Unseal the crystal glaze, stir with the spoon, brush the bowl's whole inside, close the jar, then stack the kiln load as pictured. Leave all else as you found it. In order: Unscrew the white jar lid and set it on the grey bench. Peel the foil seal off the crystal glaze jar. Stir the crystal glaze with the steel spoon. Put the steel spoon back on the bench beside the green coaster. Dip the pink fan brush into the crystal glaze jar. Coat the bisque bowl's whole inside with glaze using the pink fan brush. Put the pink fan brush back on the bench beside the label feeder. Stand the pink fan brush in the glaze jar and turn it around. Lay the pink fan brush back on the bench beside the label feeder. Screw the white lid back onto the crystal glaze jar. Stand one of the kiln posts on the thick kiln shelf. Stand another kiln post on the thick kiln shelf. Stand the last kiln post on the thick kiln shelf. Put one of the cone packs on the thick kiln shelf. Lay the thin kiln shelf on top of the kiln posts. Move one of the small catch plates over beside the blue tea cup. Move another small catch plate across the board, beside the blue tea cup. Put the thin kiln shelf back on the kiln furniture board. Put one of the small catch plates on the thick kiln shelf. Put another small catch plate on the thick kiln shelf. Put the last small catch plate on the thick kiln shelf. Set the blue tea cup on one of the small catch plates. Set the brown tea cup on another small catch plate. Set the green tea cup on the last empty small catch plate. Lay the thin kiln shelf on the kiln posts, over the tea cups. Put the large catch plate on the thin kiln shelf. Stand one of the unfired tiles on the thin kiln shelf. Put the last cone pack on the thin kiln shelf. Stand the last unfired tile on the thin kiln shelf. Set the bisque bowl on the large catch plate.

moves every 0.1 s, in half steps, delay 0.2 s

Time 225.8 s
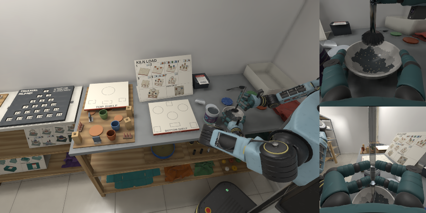C546 R621686442400499500500500600004t519490608i519510608m481510608r481490608e729634428 L623718436522520595597500477112t519566631i519434631m481434631r481566631e557659358

hold
hold
hold
Lt498499500
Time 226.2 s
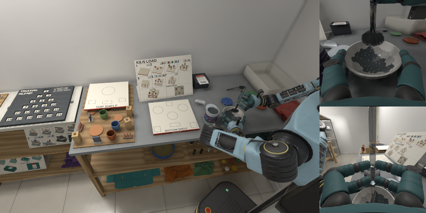C546 R621686442400499500500500600004t519490608i519510608m481510608r481490608e729634428 L623718436522520595597500477112t519566631i519434631m481434631r481566631e557659358

hold
hold
Lt499500500
hold
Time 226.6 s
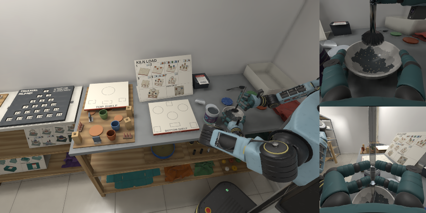C546 R621686442400499500500500600004t519490608i519510608m481510608r481490608e729634428 L623718436522520595597500477112t518566631i519434631m481434631r481566631e557659358

hold
hold
hold
hold
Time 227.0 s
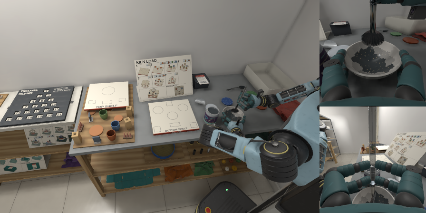C546 R621686442400499500500500600004t519490608i519510608m481510608r481490608e729634428 L623718436522520595597500477112t518566631i519434631m481434631r481566631e557659358

hold
hold
hold
Lt499500501
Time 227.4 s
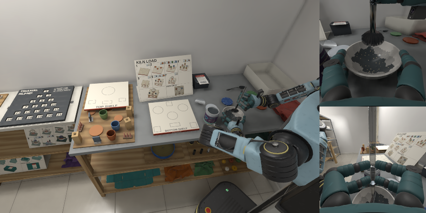C546 R621686442400499500500500600004t519490608i519510608m481510608r481490608e729634428 L623718436522520595597500477112t518566631i519434631m481434631r481566631e557659358

hold
hold
hold
Li500501501
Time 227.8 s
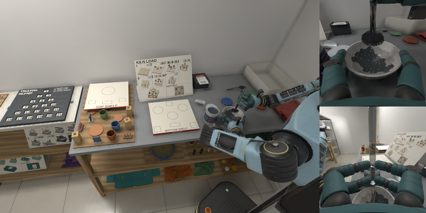C546 R621686442400499500500500600004t519490608i519510608m481510608r481490608e729634428 L623718436522520595597500477112t518566632i519434631m481434631r481566631e557659358

hold
Lt499500499
hold
hold
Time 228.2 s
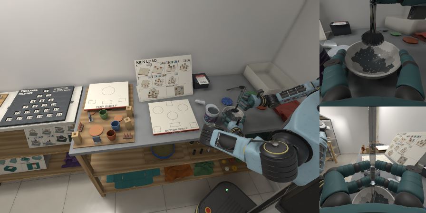C546 R621686442400499500500500600004t519490608i519510608m481510608r481490608e729634428 L623718436522520595597500477112t518566632i519434631m481434631r481566631e557659358

Li500501500
hold
hold
hold
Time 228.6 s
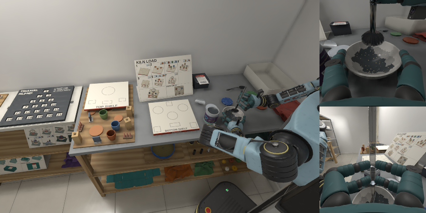C546 R621686442400499500500500600004t519490608i519510608m481510608r481490608e729634428 L623718436522520595597500477112t518566631i519434631m481434631r481566631e557659358

hold
hold
hold
hold
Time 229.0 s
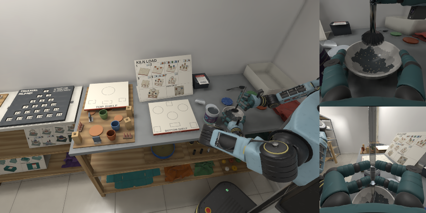C546 R621686442400499500500500600004t519490608i519510608m481510608r481490608e729634428 L623718436522520595597500477112t518566631i519434631m481434631r481566631e557659358

hold
hold
Li500501500
hold
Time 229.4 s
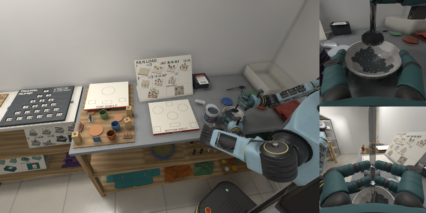C546 R621686442400499500500500600004t519490608i519510608m481510608r481490608e729634428 L623718436522520595597500477112t518566631i519434631m481434631r481566631e557659358

hold
hold
hold
hold
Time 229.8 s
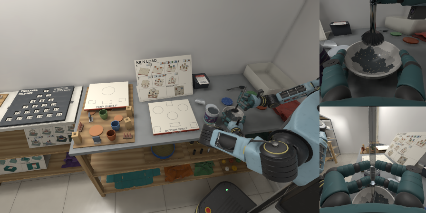C546 R621686442400499500500500600004t519490608i519510608m481510608r481490608e729634428 L623718436522520595597500477112t518566631i519434631m481434631r481566631e557659358

hold
hold
Lt500500501
hold
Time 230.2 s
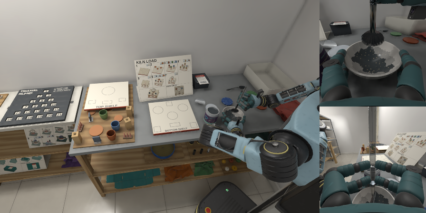C546 R621686442400499500500500600004t519490608i519510608m481510608r481490608e729634428 L623718436522521595597500477112t518566631i519434631m481434631r481566631e557659358

hold
Lt499500500
hold
hold
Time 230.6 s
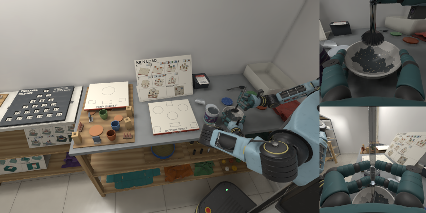C546 R621686442400499500500500600004t519490608i519510608m481510608r481490608e729634428 L623718436522521595597500477112t519566632i519434631m481434631r481566631e557659358

R496516475
R490532454
R490542440 Lt499500499i500500501
R491538441
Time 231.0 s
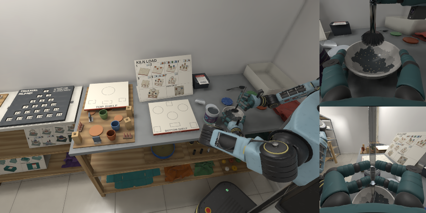C546 R620688439400499500500500600004t519490608i519510608m481510608r481490608e729636428 L623718436522521595597500477112t519566632i519434631m481434631r481566631e557659358

R502532456 Lt498500499
R516522474
R530514497 Li500501500
R540508515
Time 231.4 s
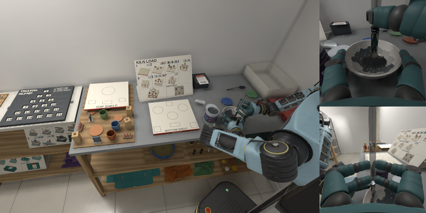C546 R620694431400499500500500600004t519490608i519510608m481510608r481490608e729641426 L623718436522521595597500477112t519566631i519433631m481434631r481566631e557659358

R541504529 Li500501500
R537502536
R531500544 Lt499500501
R522500547
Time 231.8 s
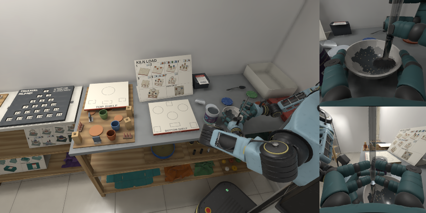C546 R627696434400499500500500600004t519490608i519510608m481510608r481490608e730637427 L623718436522520595597500477112t518566630i519434631m481434631r481566631e557659358

R514498550
R506496554 Li500501500
R496494553
R487492553r500509494
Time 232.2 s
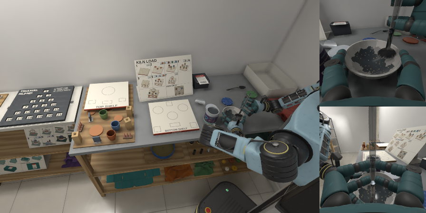C546 R630696443400499499499500600004t519490608i519510608m481510608r481490608e729636427 L623718436522520595597500477112t518566631i519434631m481434631r481566631e557659358

R480492549
R473492543
R462496525
R454502507
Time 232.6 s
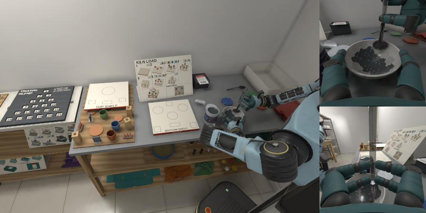C546 R628695453400499499499500600004t519490608i519510608m481510608r481490608e728640428 L623718436522521595597500477112t518566631i519434631m481434631r481566631e557659358

R448506489e482528505
R451506477 Lt499500499
R453504469501500499500
R458502463
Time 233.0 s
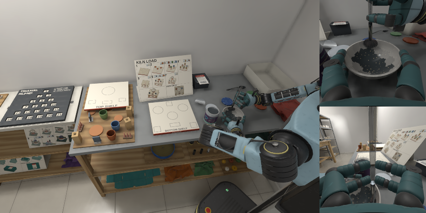C546 R619695454400498500500500600004t519490608i519510608m481510608r481490608e724645429 L623718436522520595597500477112t518566631i519434631m481434631r481566631e557659358

R465500455 Lt499500500
R472500451
R481500446
R488496444
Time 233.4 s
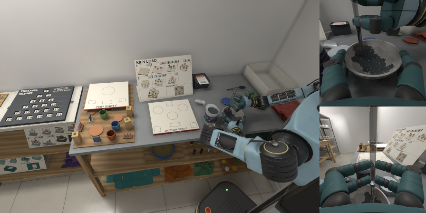C546 R612696448400499500500500600004t519490608i519510609m481510608r481490608e723648428 L623718436522521595597500477112t518566631i519434631m481434631r481566631e557659358

R500494449
R509488460
R522480485
R533472508
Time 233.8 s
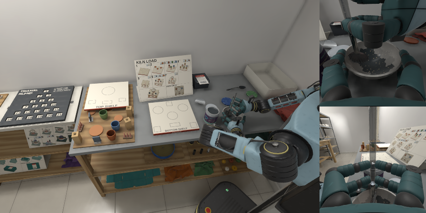C546 R611695439400499500500500600004t519490608i519510608m481510608r481490608e725648426 L623718436522520595597500477112t518566631i519434631m481434631r481566631e557659358

R544458526
R546448530
R532460521
R515478508 Lt499500501
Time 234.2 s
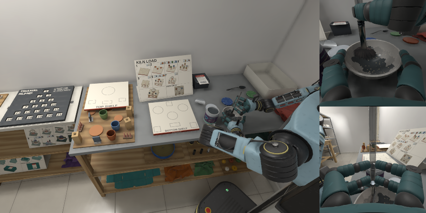C546 R618690440400500500500500600004t519490608i519510608m481510608r481490608e729637428 L623718436522520595597500477112t518566631i519434631m481434631r481566631e557659358

hold
hold
hold
hold
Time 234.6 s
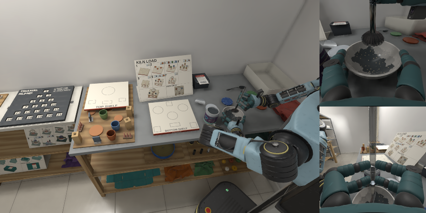C546 R620686442400499499499500600004t519490608i519510608m481510608r481490608e729634428 L623718436522520595597500477112t519566632i519434631m481434631r481566631e557659358

Li500501501
Lt499500499
hold
hold
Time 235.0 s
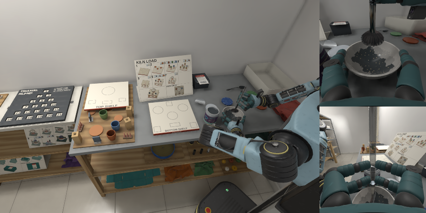C546 R620686442400499499499500600004t519490608i519510608m481510608r481490608e729634428 L623718436522520595597500477112t519566632i519434631m481434631r481566631e557659358

hold
hold
Li500501500
hold
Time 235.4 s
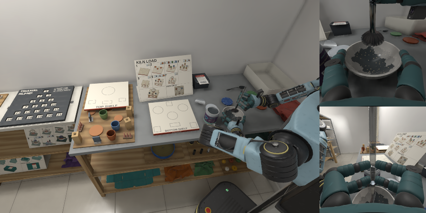C546 R620686442400499499499500600004t519490608i519510608m481510608r481490608e729634428 L623718436522520595597500477112t519566631i519434631m481434631r481566631e557659358

hold
hold
hold
hold
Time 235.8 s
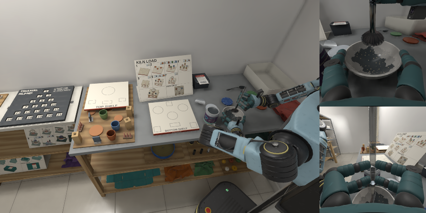C546 R620686443400499499499500600004t519490608i519510608m481510608r481490608e729634428 L623718436522520595597500477112t519566631i519434631m481434631r481566631e557659358

hold
hold
Lt499500501
hold
